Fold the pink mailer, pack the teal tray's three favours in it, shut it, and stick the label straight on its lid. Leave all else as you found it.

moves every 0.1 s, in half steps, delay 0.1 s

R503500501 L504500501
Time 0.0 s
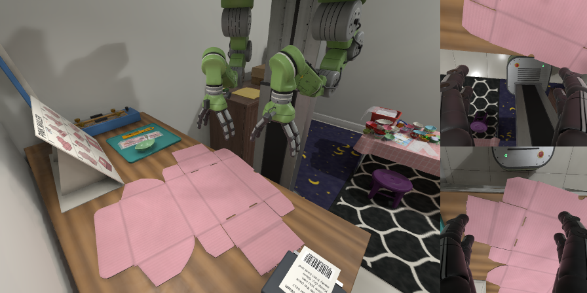C532 R499596431500600500576500435126t518426647i518574647m482574647r482426647e523562500 L550592397500600500424500564126t518574647i518426647m482426647r482574647e605556448

B496497500
L503502501 B487488497
B476476494
B468465491
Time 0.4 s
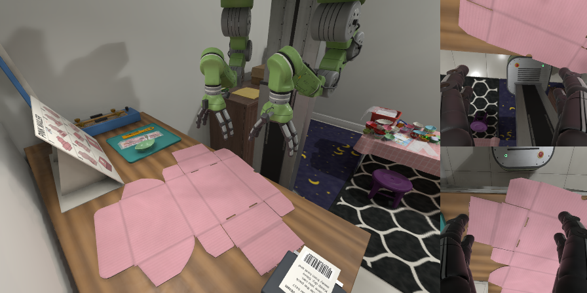C532 R498597434500600501576500435126t518426647i518574647m482574647r482426647e522562502 L548593400500600501424500565126t518574647i518426647m482426647r482574647e604555449

B463460486
B462458485
B465461486
B472467489
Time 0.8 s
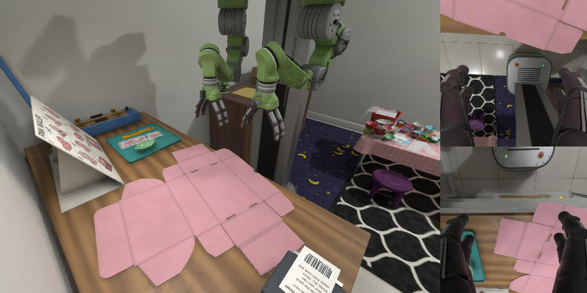C532 R494596462500600500573500432126t518426647i518574647m482574647r482426647e522562529 L543592426500600500426500568126t518574647i518426647m482426647r482574647e603555473

B481477492
B492489496
hold
hold
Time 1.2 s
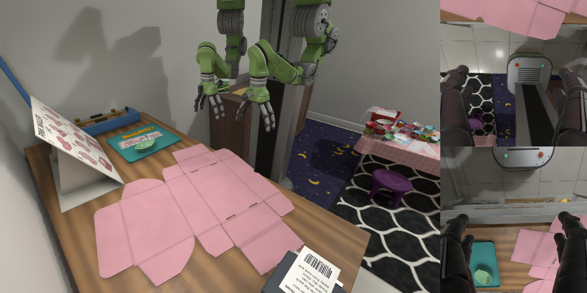C532 R491596473500600500572499431126t518426647i518574647m482574647r482426647e520562543 L539592437501600500428500569126t518574647i518426647m482426647r482574647e599556485

hold
hold
hold
hold
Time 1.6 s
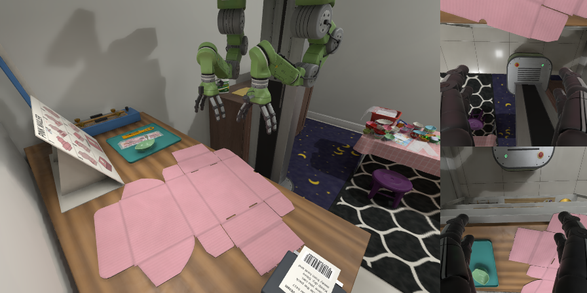C532 R491596473500600500572500431126t518426647i518574647m482574647r482426647e520562543 L540592436500600500428500569126t518574647i518426647m482426647r482574647e600555485

hold
L503506501
hold
R503500503 L506502504 E499500
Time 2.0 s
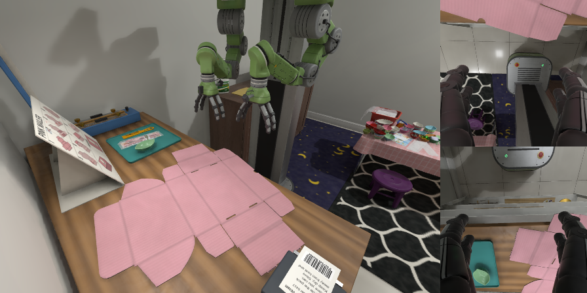C532 R491596473500600500572500431126t518426647i518574647m482574647r482426647e520562543 L540592436500600500428500569126t518574647i518426647m482426647r482574647e600555485

L504500505 E486498
E462494
R502502505 E437490
E428488
